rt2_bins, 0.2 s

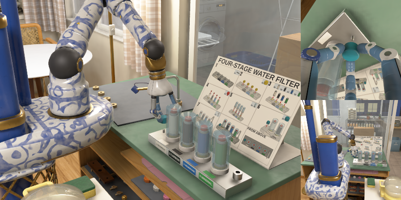R 353 -156 98, 6 -15 -99, 95 32 1, 26, tips 0 -21 146, 18 11 146, -19 10 146. Base. Camera -338 -1121 659, 51 77 -38, 83 -55 -1

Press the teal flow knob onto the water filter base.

0 127 128 119 128 128 128 234 128 128 128 128 128 128 128 128 128 128 128 128
